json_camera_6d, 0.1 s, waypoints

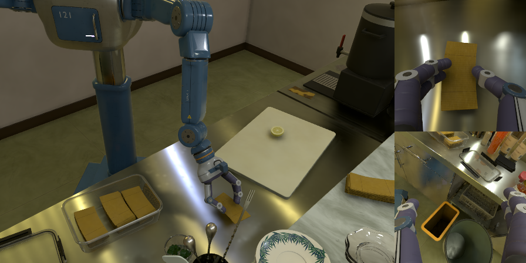R -776 55 959, 75 65 5, -19 29 -94, 126, tips 0 -75 146, 12 74 147, -12 74 147. L 94 213 1016, 46 89 6, -79 44 -43, 35, tips 0 27 145, 12 -21 145, -12 -30 147. Camera 816, 4 -80 -60
{"right": {"position": [-0.776, 0.055, 0.959], "rotation": [0.628, -0.700, -0.340, -0.190, 0.286, -0.939], "gripper": 0.126, "thumb": [0.000, -0.075, 0.146], "index": [0.012, 0.074, 0.147], "middle": [-0.012, 0.074, 0.147]}, "left": {"position": [0.094, 0.213, 1.016], "rotation": [0.412, -0.147, -0.899, -0.788, 0.438, -0.432], "gripper": 0.035, "thumb": [0.000, 0.027, 0.145], "index": [0.012, -0.021, 0.145], "middle": [-0.012, -0.030, 0.147]}}

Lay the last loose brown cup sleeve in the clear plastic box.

{"right": {"position": [-0.777, 0.055, 0.959], "rotation": [0.628, -0.701, -0.338, -0.191, 0.282, -0.940], "gripper": 0.126, "thumb": [0.000, -0.075, 0.146], "index": [0.012, 0.074, 0.147], "middle": [-0.012, 0.074, 0.147]}, "left": {"position": [-0.013, 0.159, 0.963], "rotation": [0.395, -0.139, -0.908, -0.812, 0.410, -0.416], "gripper": 0.021, "thumb": [0.000, 0.024, 0.144], "index": [0.012, -0.024, 0.146], "middle": [-0.012, -0.025, 0.146]}}
